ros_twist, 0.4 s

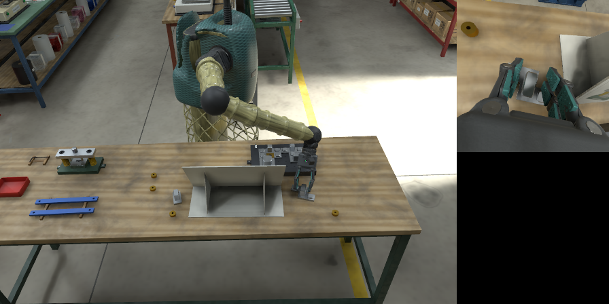R 714 -489 59, 12 -56 -82, -98 -22 0, 48. Base. Camera 1102 -1651 1276, -43 64 -64, 85 52 -5

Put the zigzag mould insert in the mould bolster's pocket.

twist: {linear: {x: 0.000, y: 0.000, z: -0.023}, angular: {x: 0.00, y: 0.00, z: 0.00}}
gripper: {position: 0.048}
cmd_vel: {linear: {x: 0.000, y: 0.000}, angular: {z: 0.000}}
